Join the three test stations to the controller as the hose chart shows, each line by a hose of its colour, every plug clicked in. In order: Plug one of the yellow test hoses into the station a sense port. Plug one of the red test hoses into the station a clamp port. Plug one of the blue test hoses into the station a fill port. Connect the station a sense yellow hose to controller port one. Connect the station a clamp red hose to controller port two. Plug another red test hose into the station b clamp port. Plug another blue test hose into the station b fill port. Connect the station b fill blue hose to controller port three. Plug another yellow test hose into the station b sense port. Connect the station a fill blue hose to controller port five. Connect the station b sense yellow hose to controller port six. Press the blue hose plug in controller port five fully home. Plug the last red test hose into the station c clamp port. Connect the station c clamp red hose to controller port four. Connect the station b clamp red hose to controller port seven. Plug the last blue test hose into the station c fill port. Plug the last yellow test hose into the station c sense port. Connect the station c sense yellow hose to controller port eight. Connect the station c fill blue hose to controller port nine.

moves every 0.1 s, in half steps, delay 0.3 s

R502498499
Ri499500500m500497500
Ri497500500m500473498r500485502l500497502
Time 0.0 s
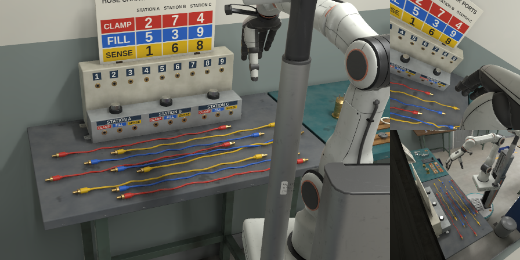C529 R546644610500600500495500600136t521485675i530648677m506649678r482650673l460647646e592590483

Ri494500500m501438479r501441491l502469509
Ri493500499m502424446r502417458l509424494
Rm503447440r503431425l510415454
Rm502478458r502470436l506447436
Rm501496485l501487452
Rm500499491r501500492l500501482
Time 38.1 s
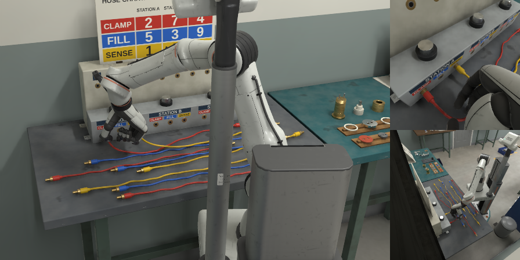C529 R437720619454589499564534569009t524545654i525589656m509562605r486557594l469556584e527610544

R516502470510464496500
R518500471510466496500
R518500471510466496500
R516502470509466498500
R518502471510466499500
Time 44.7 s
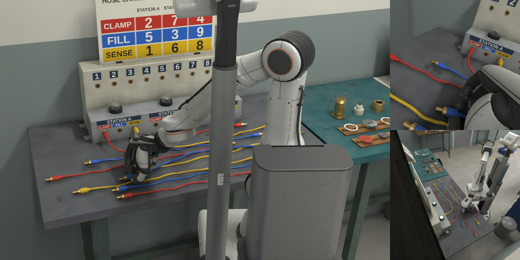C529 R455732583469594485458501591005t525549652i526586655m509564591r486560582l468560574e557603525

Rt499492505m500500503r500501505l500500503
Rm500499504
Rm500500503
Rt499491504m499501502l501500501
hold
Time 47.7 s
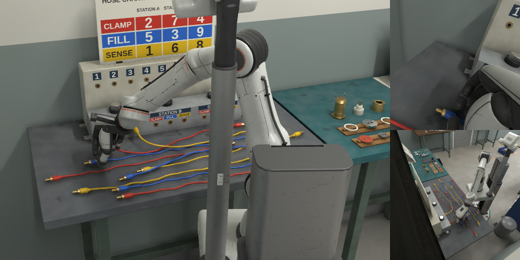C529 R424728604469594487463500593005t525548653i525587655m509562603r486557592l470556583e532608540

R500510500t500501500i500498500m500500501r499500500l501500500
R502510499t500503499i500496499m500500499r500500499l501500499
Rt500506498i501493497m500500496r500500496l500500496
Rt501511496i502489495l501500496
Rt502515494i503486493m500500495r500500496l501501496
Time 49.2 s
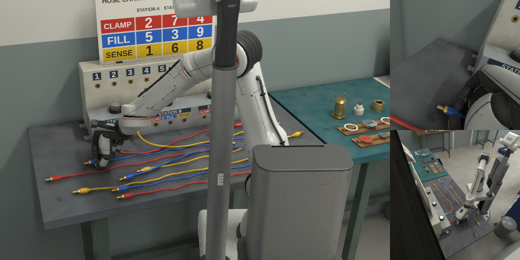C529 R423733604468594488462499593000t525552652i526582655m509562592r486558581l469558574e529609542

R515442502500512500500t501507498i501492497m500501498r499502498l500501499
R522438504500522500500i501493497r499502499
R531442508499530498500t501509496i502491495l501500500
R532452509497536500500t501511495i502489494m500500501
R528470508497538500500t502513494i503487493
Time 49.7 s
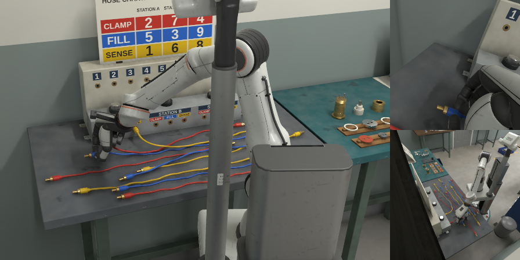C529 R425724605467594489467499594000t524552653i526582656m509564589r486560579l469560572e534607538

R524488506499538498500t502514494i503486493
R519496507499538498500t502516493i503484492
R518500505499538498500
R515500505499540498500i502484491
R515502505499538498500
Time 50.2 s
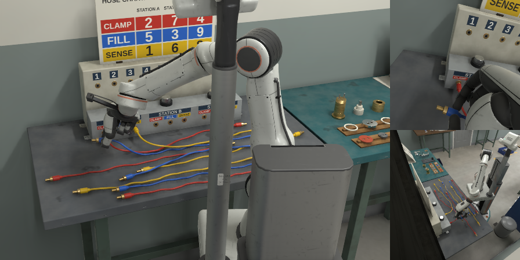C529 R432714608465594499499501600000t524552653i527582656m509564589r485562579l469560572e540605534

R515500505499538498500
R518502505499538498500
R517500507499538498500
R515500505499538498500
R514500507498538501500
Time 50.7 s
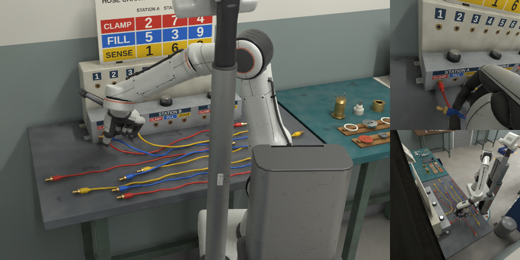C529 R436713610467594510534502594000t524552653i527582656m509564589r485562579l469560572e535606534

R515502508498538501500
R517500507499538498500
R515500505499538498500
R514500507500538500500t503516492
R515500508500536500500
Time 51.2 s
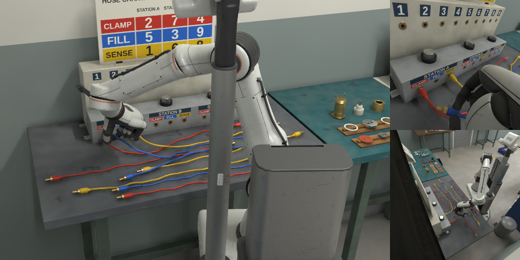C529 R440713612471594520565504576000t524552653i527582656m509564589r485562579l469560572e527609537

R515502508498536501500
R516518518498536501500
R518540532500530500500
R511550543500522500500
R504542550500512500500
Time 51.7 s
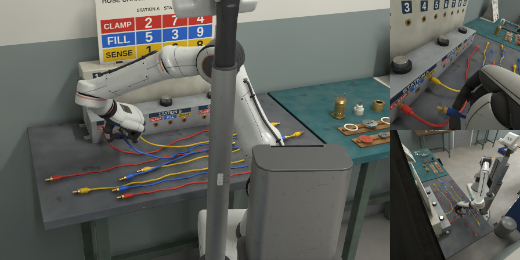C529 R444714614480594528587504549000t524552653i527582656m509564589r485562579l469560572e519613540

R495528546500504500500
R493512535
R494502521
R498498507501500502500
Rt503513495i501488494m500500499
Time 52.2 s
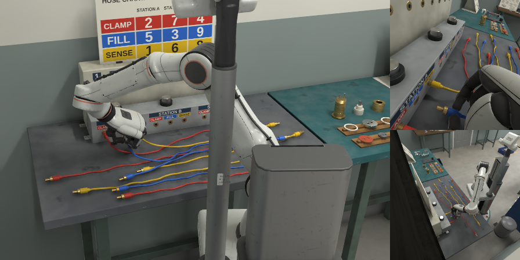C529 R446724626485594531595504532000t524552653i527582656m509564589r485562579l469560572e509620549

Rt503508497i501492496r500500499
Rt503507498i501493497
Rt502507497i501493497
hold
hold
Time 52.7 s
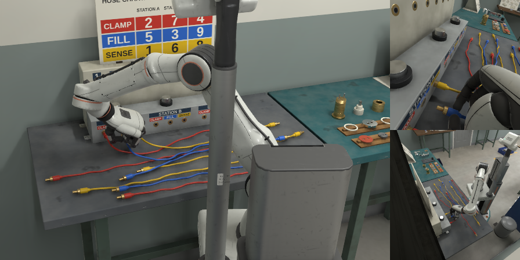C529 R445725628485594531595504532000t525552654i526582656m509564588r485562579l469560572e508622550

hold
hold
hold
hold
hold
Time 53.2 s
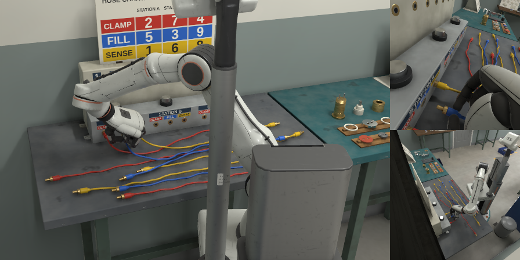C529 R445725628485594531594505532000t525552654i526582657m509564588r486561579l469560571e508622550

hold
hold
hold
R496498511497498500500
R490496522
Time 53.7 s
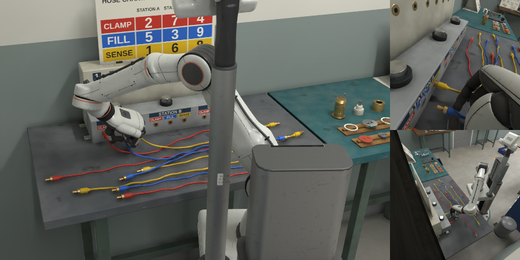C529 R445725628485594531594505532000t525552654i526582657m509564588r486561579l469560571e508622550

R490496525497498500500
R492496518
R496498514
R498498513
R498496510
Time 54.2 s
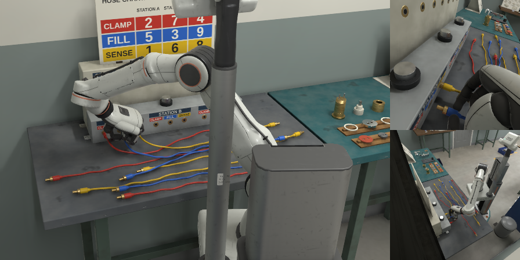C529 R443724632485594529594505533000t525552654i526582657m509564588r486561579l469560571e506623552

R498496507
R501498504
hold
hold
hold
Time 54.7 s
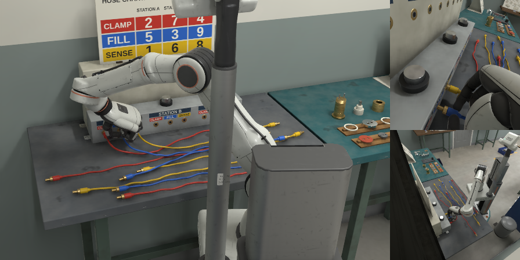C529 R441724635485594529594505534000t525552654i526582657m509564588r486561579l469560571e505625554

R497498505500498500500t501509496i501492496m500500501r500500501
R493498514
R490498519t502510496i502491496
R489498521t502511495i502489494
R487498519t503513494i502487493
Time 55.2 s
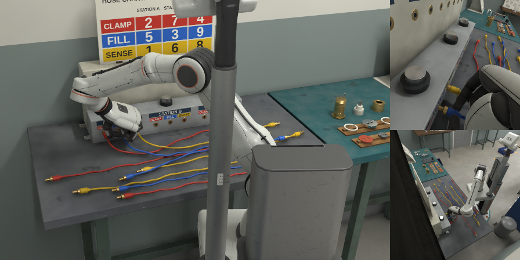C529 R441724636485594529594505534000t525552654i526582657m509564588r486561579l469560571e505625554

R486498520t505514493i503484492
R487500519t506515493i504482491
R490500516502498499500t506517492i504480489
R490500516
hold
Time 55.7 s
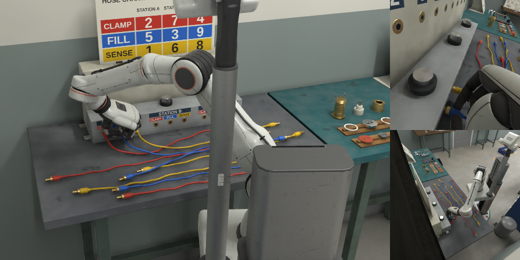C529 R440724638484594529594505534000t520554653i525584657m509564589r486561580l469560572e503627556

R492500512
R498500504
R503500497500500500500t506512495i503485493
R505498496t501504498i501495498
Rt499500500i500501500
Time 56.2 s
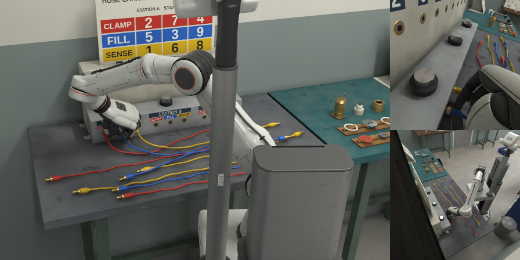C529 R439724639484594529594505534000t519555653i525584656m509564589r486561580l469560572e503627556

Rt499499499
Rt499499499i499502499
Rt500498499i500502499
Rt500497500i500503500
hold
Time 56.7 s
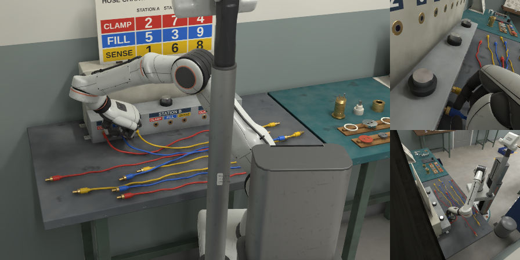C529 R440724639484594530594505534001t520553653i525585657m509564589r486561580l469560572e504627555

Ri499503500
Ri499503501
R504500499i499504501r501500500l499500500
R508502491
R512504484503500500500
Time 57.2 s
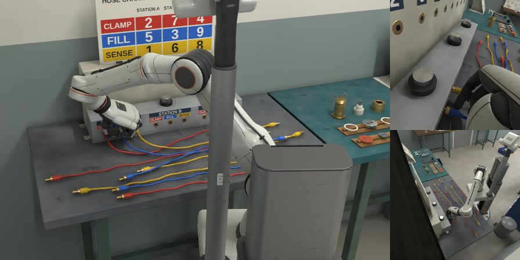C529 R440724638484594529594505534005t519550653i525587656m509564589r486561580l469560572e504627555

R514506480r499500500l501500500
R513506481
R509504486
R505500493500500500500t501498501i500499501m500498505r500498503l501498503
Rt503497501m500499508r500499505l501498504
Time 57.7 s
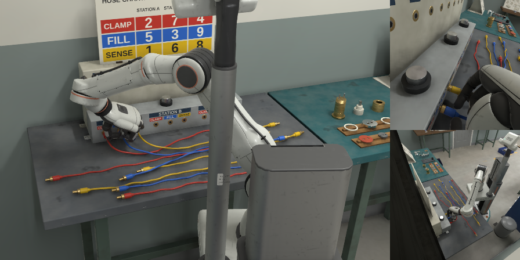C529 R441725636484594531594504534007t520549653i525590657m509564589r487561580l468560572e505625554

R503500497t504501502i500498500m500498515r500497513l502496512
Rt503503501i500494499
hold
Rt502503500i501495500l500500502
Rt501503500i501495500
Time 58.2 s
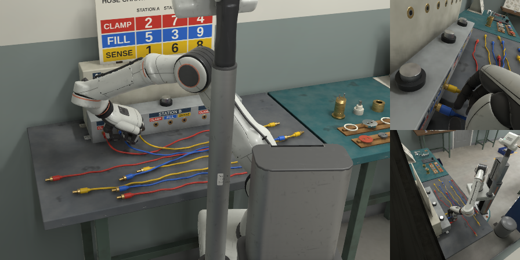C529 R442725634485594531594504535006t522548654i525588657m509562598r486559586l469557578e506624553

Ri501495500
Rt500503500i500495500
Rt500503500i500495500
Rt500504500i500500499
Rt501503498i501495497
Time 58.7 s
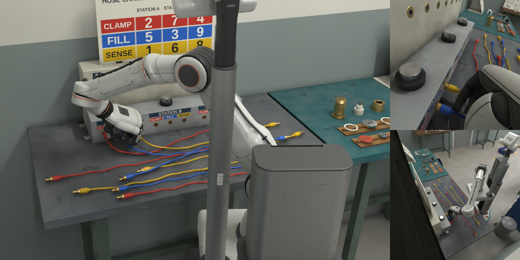C529 R442725634484594531594504534000t524553655i526580657m509561605r486557593l470555585e506624553

Rt502510495i502489494m500500496r500500497l501501497
Rt502515492i503483491r500500496l501501496
R501498502t503517491i504482490m500500495r500500496
R497498508t503517491i504482490m500500495r500500496l501501496
R490498516501498502500t503518490i504482489r500500496
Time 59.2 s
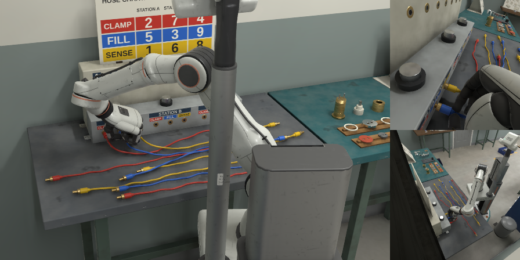C529 R442725634484594531594504534000t524555654i526578657m509562604r486558593l470555584e506624553

R487498522t503518491m500500496r500501496l500501497
R487496525m500500496r500501496l500501497
R490496522m500500496r500501496l500501497
R492496518500498500500m500500496r499501496l500501497
hold
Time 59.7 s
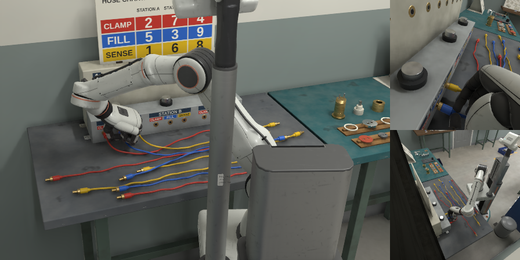C529 R441726635484594531594504535000t523556654i526577656m509562597r486558586l470557578e505625553

Rm500501497r499501497l500501498
R495498515
R501498504m500502498r500502498
R509498495
R509498492
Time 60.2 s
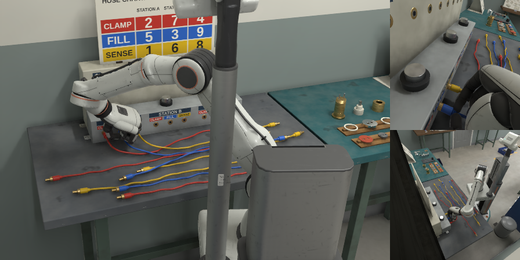C529 R441725636484594531594505534000t522556653i526578656m509562591r486559581l469559574e505626554

R505498496
R501498502
R500498506
R497498505
R498498504
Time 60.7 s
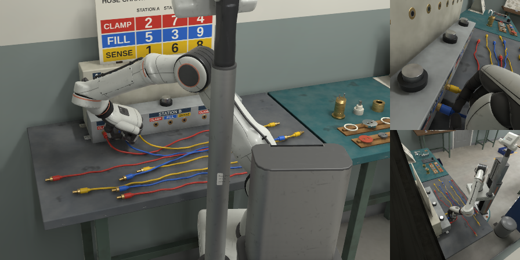C529 R442725635484594531594505535000t523556654i526577656m509564589r486561579l469559573e506624553

R501496502
R503496500t504517491
Rt503511494i502489493m500500503r500499502l501499502
Rt502499499i500501498m500499506r500497509l501497508
Rt502491501i499509500m499498513r500498508l501498506
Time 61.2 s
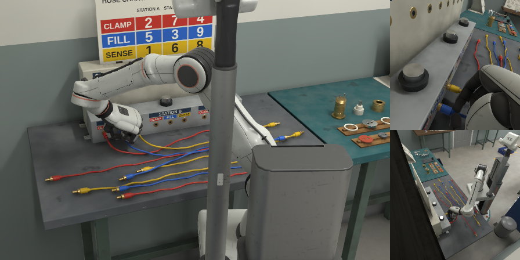C529 R442725635484594531594504535000t523556654i526577656m509564589r486561579l469559573e506625553

Rt502490502i499510501m499499507r500499505l501498508
Rt501491501i499509501r500500503l501499506
Ri499503500m500500503r500500503l501499504
Rm500500503r500500503l500500502
Rt500496501m500500503r500500503
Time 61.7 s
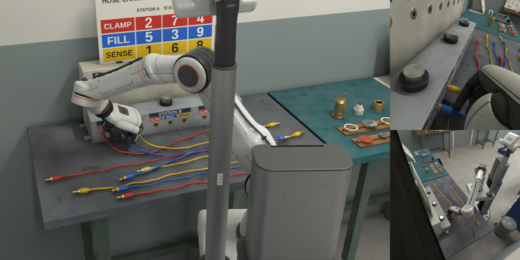C529 R442725636484594531594504535003t524549654i525585656m509562600r486558588l470556580e506625553

Rm500500503r500500503
Rm500500503r500499502
Rt500497502i500501501m500500503
hold
R503498497
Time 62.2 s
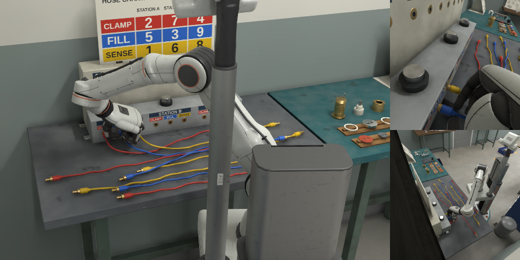C529 R442725636484594531593504535007t524546654i525587656m509562603r486558593l470556585e506624553

R505488490
R511478482t500496501i499502500
R527466479500506500500
R547462480500512500500t500500499
R573468492499520498500
R593478506499528498500t500500499i500502500
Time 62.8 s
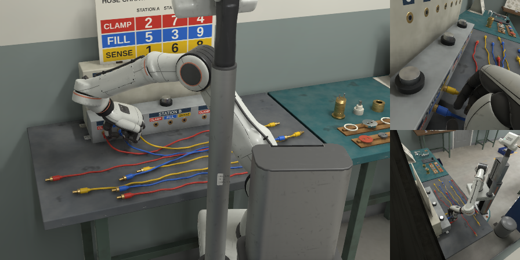C529 R443722633484594531594505535011t525543656i525589657m509562605r486557594l470556585e507623552

R604482515500532497500
R607482516500534497500
R605486517500534497500
R605492523500534497500
R601498531499534496500
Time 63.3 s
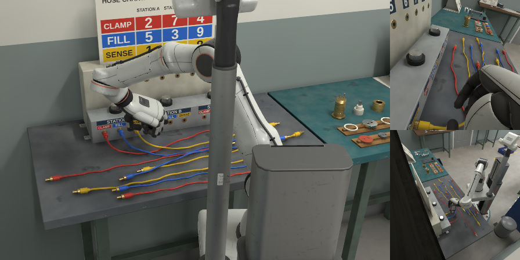C529 R465715634491594534599504513012t525543654i525591657m509562606r486557594l470556585e517616550

R602504538499534496500
R602508541500536497500
R601510539500534497500
R601510539500534497500
R599510541500534497500
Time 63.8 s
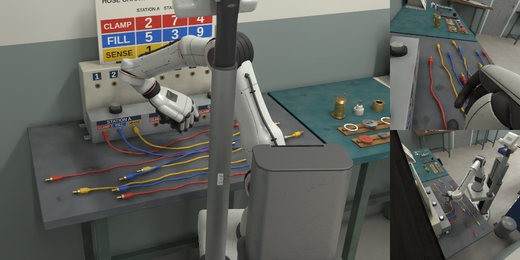C529 R493715642503594535598503483012t525543654i525591657m509562606r486557594l470556585e525614554

R599508541500534497500
R602508541499534498500
R599508541499532498500
R599508541500532497500
R598508539500532497500
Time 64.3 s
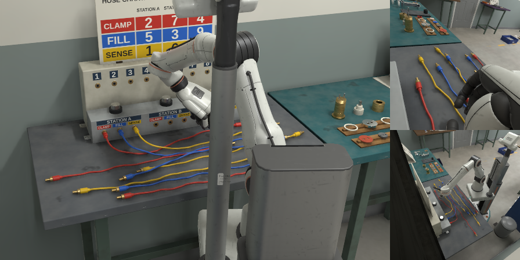C529 R520717653514594531588502453012t525543654i525591657m509562606r486557594l470556585e530616564

R601508539500532497500
R602510541500532497500
R599510541500532497500
R598508539500532497500
R597506538502530499500
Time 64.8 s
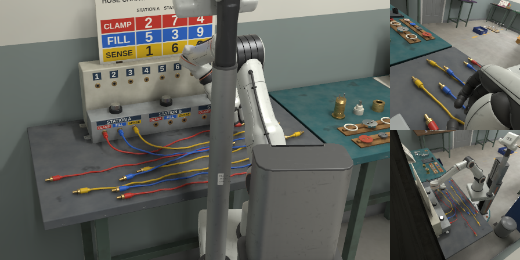C529 R548720664524594524570500428012t525543654i525591657m509562606r486557594l470556585e537622577

R580506531502526499500
R557504522502518499500
R529502512502508499500
hold
hold
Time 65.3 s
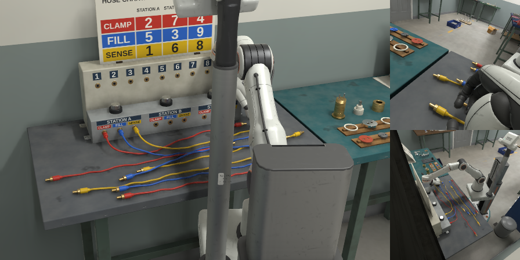C529 R571722674530594515547499412012t525543654i525591657m509562606r486557594l470556585e546634592

R500498497502500499500
hold
R503500497t500501500
R509508492500498500500t500503500i500497499m500500499r500500499l501500499
R517518486500496500500i500497500m500501500r500500501l501500500
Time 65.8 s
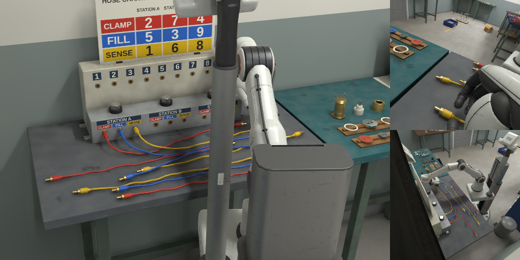C529 R574723675531594515545500411012t525543654i525591657m509562606r486557594l470556585e547636594

R518524487t500502499i500497499m500500499r500501500
R514526488500498500500t500506497i501494497m500500496r500501497l500500497
R508524493t500499500i500499499m500500501r499500500l500499500
R503520497t500502500i500496499m500500499r500500499l500500499
R500514497t500498502i500500502m500500503r500500502l500500502
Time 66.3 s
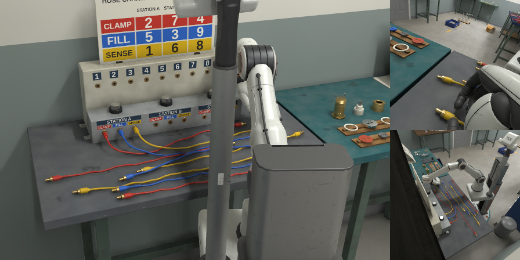C529 R577727673531594516547500412008t525546654i525588656m509562604r486557594l470556585e548635593

R500510497t500501500i500499500m500500501r500500501l500501500
R502508499t500507498i501494498m500500498r500500498l501501498
R502510499t500501500i500499500m500500501r500500501l501500500
Rt500505499i500496499m500500499r500500498l501500499
Rt501505498i501495498m500500495r500500496l500500496
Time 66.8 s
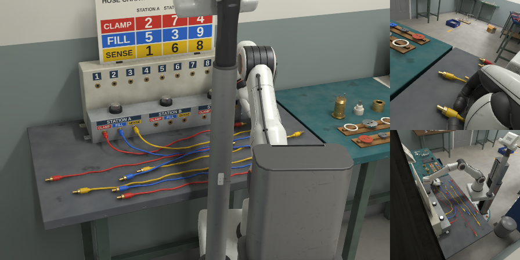C529 R577732672531594516548499412005t525547654i525585656m509561605r486557593l469556584e548635593

Rt501510496i502490495m500500495l501500496
Rt501513494i502487493m500500495r500500496l501501496
Rt501513494m500500496r500501496l501501497
R500504497t501515494i502486494m500500496r500501496l500501497
Ri503486494m500500496r500501496l500501497
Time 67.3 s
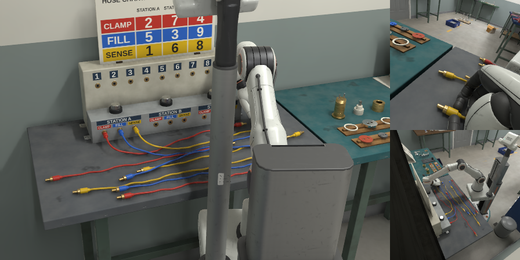C529 R577732672531594516547499412000t525551652i526582655m509561599r486557588l470556579e548636594

Rm500500496r499501496l500501497
Rm500501496l500501497
R500502497r499502498l500501498
R503498497m500502498r500502498l500501498
R503488497
